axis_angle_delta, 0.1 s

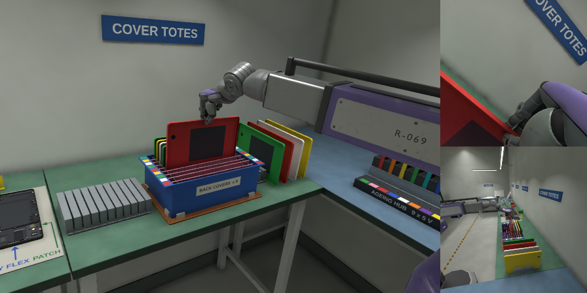R 798 102 252, 29 -12 -95, 95 -7 30, 0, tips 14 40 121, 23 53 121, 6 54 122, -8 29 64, -17 31 56. Base. Camera 51 597 539, 74 -55 -38, -57 -82 9

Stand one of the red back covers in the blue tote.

position: 0.0 -0.1 -3.2; rotation: -0.06 0.03 -1.00 2.2; thumb: 0.1 1.2 -0.4; index: -0.1 -0.6 -0.2; middle: 0.0 -0.7 -0.3; ring: 0.0 0.0 -0.1; little: 0.1 0.0 0.1
base: 0.0 0.0 0.0
